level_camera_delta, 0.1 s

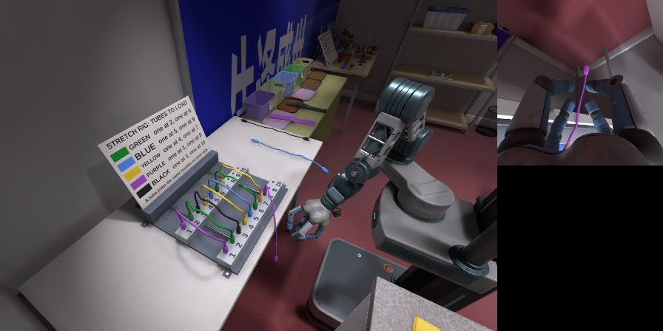R 188 748 482, -55 83 -15, -38 -40 -83, 33, tips 0 -26 158, 26 0 158, 0 26 157, -27 0 157. Base. Camera 1515, 1 66 75, 100 -1 0

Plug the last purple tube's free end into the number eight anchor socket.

R484527478500522503501t500500500i500500500m500501500r500500500 B500500500
